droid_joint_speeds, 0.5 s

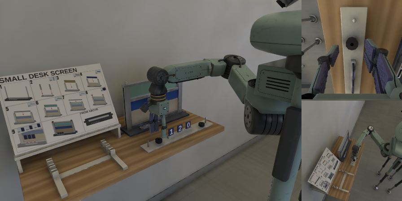R joints 44 103 -83 123 -76 89 -10, 602 131 867, 0 0 -100, 100 0 0, 54. Torso joints 611. Base. Camera -51 633 1310, 77 -54 -34, -59 -81 -3

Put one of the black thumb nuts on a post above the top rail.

[0.00, -0.03, -0.06, 0.02, -0.05, -0.03, 0.01, 0.62, 0.000, 0.000, 0.000, 0.000]
